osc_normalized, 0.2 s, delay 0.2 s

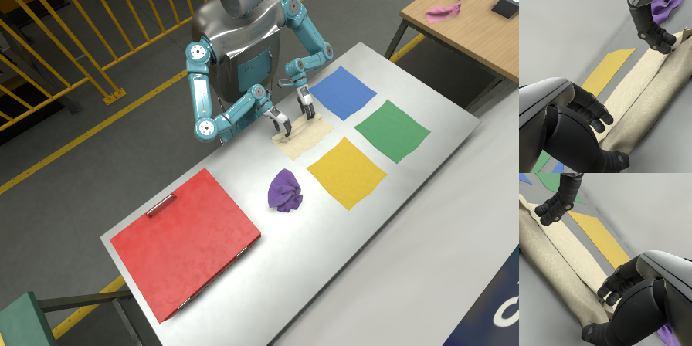R 462 -74 30, 30 0 -95, 93 23 29, 39, tips 15 20 125, 21 74 126, 4 74 126. L 461 78 31, 30 0 -95, -93 23 -30, 40, tips 15 -20 125, 21 -75 126, 4 -74 125. Base. Camera 924 -526 1039, -33 21 -92, 61 79 -4

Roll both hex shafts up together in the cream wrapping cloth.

[0.019, 0.001, 0.000, -0.006, 0.068, 0.000, -0.04, 0.000, 0.000, 0.000, 0.000, 0.000, 0.000, 0.000, 0.000, 0.000, 0.020, -0.001, 0.000, 0.007, 0.061, 0.000, -0.06, 0.000, 0.000, 0.000, 0.000, 0.000, 0.000, 0.000, 0.000, 0.000, 0.000, 0.000, 0.000]
